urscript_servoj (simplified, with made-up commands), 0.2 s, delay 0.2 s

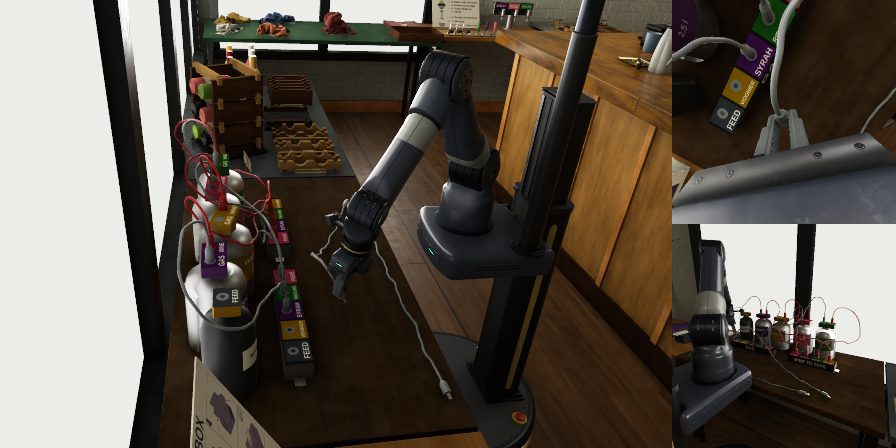R joints -41 45 82 -16 53 93, 464 288 141, 16 -15 -98, -67 -74 1, 16. Torso joints 513. Base. Camera 698 1295 891, -18 -85 -49, -98 17 6
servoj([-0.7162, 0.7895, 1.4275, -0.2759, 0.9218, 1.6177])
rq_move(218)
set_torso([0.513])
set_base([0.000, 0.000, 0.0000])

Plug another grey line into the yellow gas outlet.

servoj([-0.7941, 0.8867, 1.3800, -0.7857, 0.8316, 1.7628])
rq_move(255)
set_base([0.000, 0.000, 0.0002])
